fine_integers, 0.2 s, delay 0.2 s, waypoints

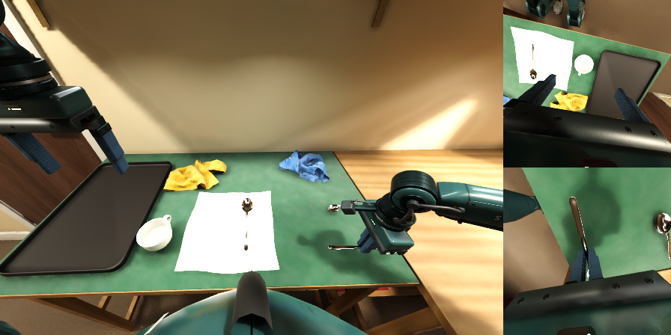R 328 -293 866, -1 0 -100, 100 -3 -1, 7. L 341 282 1126, 0 0 -100, 0 100 0, 110. Base. Head 0 40. Camera 114 0 1311, 77 0 -64, 0 -100 0
32834,-29341,86588,-22532,-21791,12,683,34140,28210,112583,-9,31407,10,11000,0,0,0,3,6973

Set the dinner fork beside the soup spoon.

34335,-25360,86662,-20211,-24029,-32,0,34148,28238,112563,-13,31412,4,11000,-39,-22,-1,-4,7036
